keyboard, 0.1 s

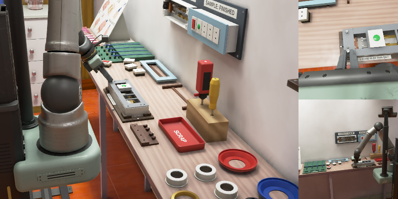R -145 555 1466, 56 80 20, 31 1 -95, 8. Base. Camera 619, 1 40 92, 100 -3 0

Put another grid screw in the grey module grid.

> z10
